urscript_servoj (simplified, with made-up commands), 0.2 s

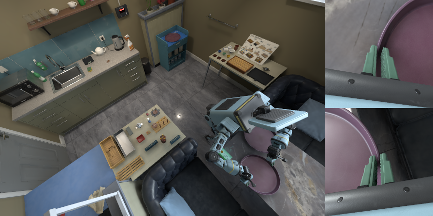R joints 125 82 -99 117 58 -56 53, 549 -438 791, 58 -6 -81, -12 -99 -1, 8. L joints 120 2 -94 86 50 -76 82, 594 -96 787, 58 -12 -81, -16 -99 3, 10. Torso joints 276. Base. Camera 76 -937 2222, -45 23 -86, 60 79 -10
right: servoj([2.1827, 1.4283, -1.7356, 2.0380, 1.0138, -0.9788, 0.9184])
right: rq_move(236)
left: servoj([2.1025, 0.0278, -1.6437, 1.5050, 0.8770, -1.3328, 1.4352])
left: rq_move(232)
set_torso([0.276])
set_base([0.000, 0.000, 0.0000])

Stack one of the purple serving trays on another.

right: servoj([2.1836, 1.4230, -1.7357, 2.0375, 1.0028, -0.9946, 0.9245])
right: rq_move(255)
left: servoj([2.1048, 0.0205, -1.6469, 1.4993, 0.8767, -1.3437, 1.4389])
left: rq_move(255)
set_base([0.000, 0.000, -0.0002])
